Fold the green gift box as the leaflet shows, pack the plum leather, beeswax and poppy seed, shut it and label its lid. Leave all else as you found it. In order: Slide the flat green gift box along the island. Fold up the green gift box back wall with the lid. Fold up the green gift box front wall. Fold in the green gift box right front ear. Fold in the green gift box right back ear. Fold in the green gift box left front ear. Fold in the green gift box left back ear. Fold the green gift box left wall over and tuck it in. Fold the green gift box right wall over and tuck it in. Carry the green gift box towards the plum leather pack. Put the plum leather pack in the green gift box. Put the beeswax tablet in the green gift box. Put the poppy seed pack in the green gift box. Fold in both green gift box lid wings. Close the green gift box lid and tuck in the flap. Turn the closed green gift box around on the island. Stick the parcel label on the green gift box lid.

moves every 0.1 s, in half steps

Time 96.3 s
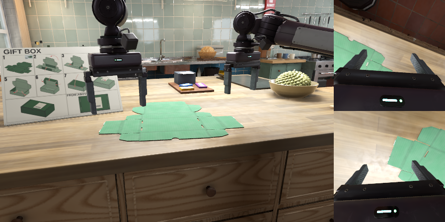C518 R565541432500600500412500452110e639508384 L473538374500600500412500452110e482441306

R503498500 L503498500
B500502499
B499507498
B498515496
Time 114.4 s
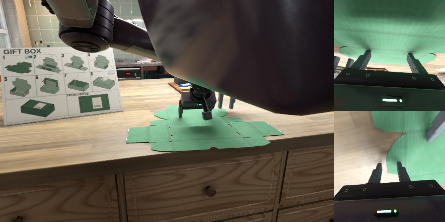C518 R560565460491600499401491490036e598473397 L526566443494572569400500492090e465490357

R495506496 L495518490
hold
hold
R497504492502500501500 L495520490
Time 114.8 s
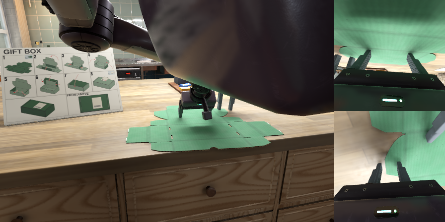C518 R560566460491600499401491490036e597474397 L526566443494573568400500492090e465491357

R495510490
R494508492
R491502495
R488502495500500500497
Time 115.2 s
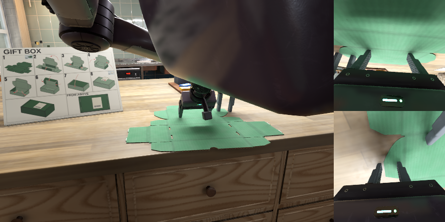C518 R559567459491600500401491490037e598474397 L526566443494573569400500492090e465491357

R485502495
R483500496
R485500495
R487500497
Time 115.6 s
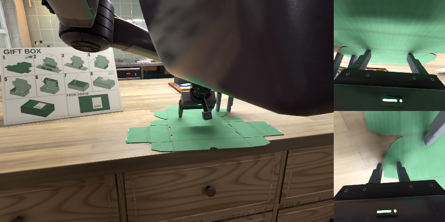C518 R558568459492600500401492491035e597475397 L526566443494573569400500492090e465491357

hold
R487498497
R487494497
R485488495
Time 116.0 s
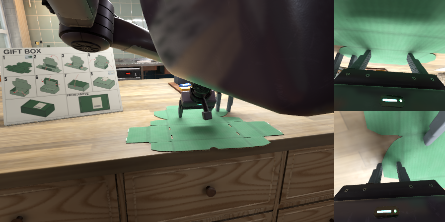C518 R558567459492600500401492491035e597475397 L526566443494573568400500491090e465491357

R485482495
R483480496
R480480496
R477476496
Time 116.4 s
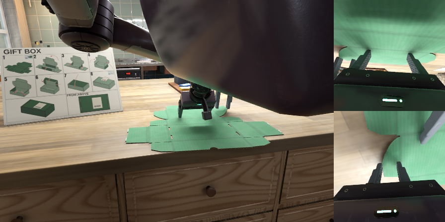C518 R557564459492600500401492491035e597473397 L525566443494573568400500491090e465491357

R474474494
R471476494
R468480494e483486504
R471484494e484484507
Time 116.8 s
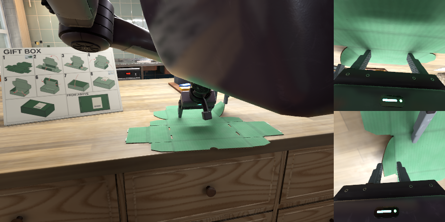C518 R554559458492600500401492491035e596470398 L525566443494573568400500491090e465491357

R475488495e487490502
R495490496499500507500e508494499
R515490497499500510500
R534504500498500512500
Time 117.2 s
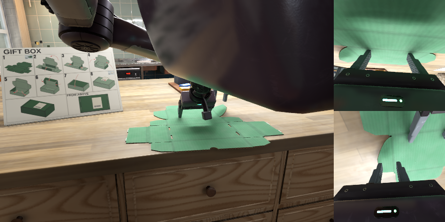C518 R553556458489599500401489490034e599468398 L525566443494573568400500491090e466490357

R538522501498500514500
R527538502498500514500
R510542501498500514500
R494528498500500513500
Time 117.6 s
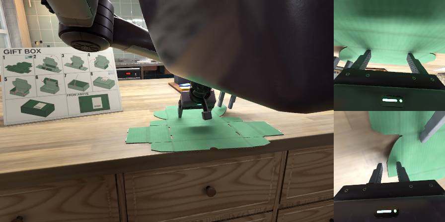C518 R559564459477597498403477491034e604472396 L525566443494573568400500491090e465490357

R487512497499500510500
R487500497501500508500
R487492497501500508500
R490484497499500510500
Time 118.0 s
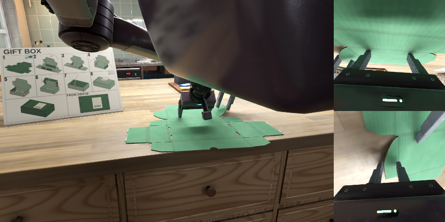C518 R556564459470595498405470491034e606474395 L525566443494573568400500491090e465490357

R487480497498500512500
R483480496498500514500
R477484496498500514500
R480496496499500510500
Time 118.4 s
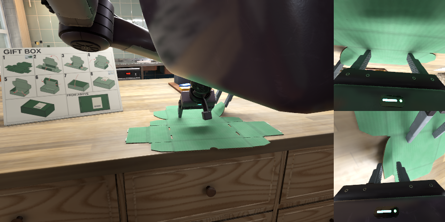C518 R554561458462592497408462491034e609474395 L525566443494573568400500491090e465490357

R484506497499500507500
R491506498499500504466
hold
R497500497
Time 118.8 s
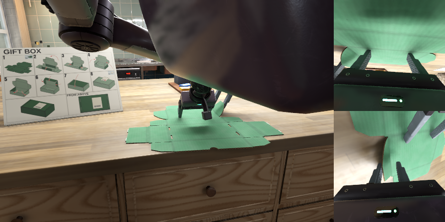C518 R552561458459591496409459492026e608475394 L525566443494573568400500491090e465490357

hold
hold
hold
hold
hold
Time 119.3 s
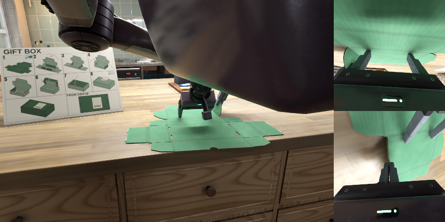C518 R552561458458591496410458491002e609475394 L525566443494573568400500491090e465490357

L496502489493502499500
L496484480
L494468464493500499500e479490500
L487460447493500499505
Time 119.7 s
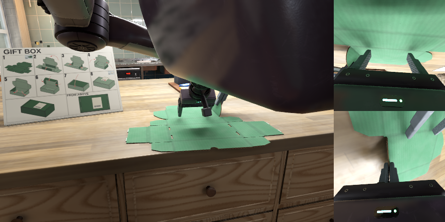C518 R552561458458591496410458491002e609475394 L525563439495575565400500492090e462490356

L477472420493500499500
L468484399493498499509
L471496396492498501500e455520475
L477504401492498501500e466518479
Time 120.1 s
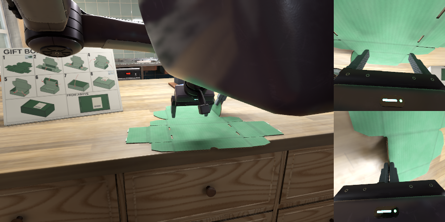C518 R552561458458591496410458491002e609475394 L520559420495579561400500491099e451493351

L485512416493498499500e476520479
L491518434493500499500e485518484
L493524462
L495528485
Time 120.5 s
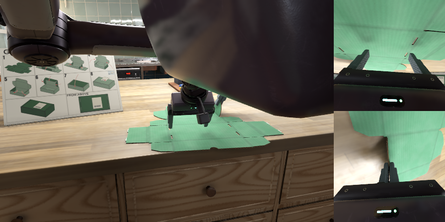C518 R552561458458591496410458491002e609475394 L517563406495582558400500491099e447496348

L498526496
L500522497
L500518497
L500524497
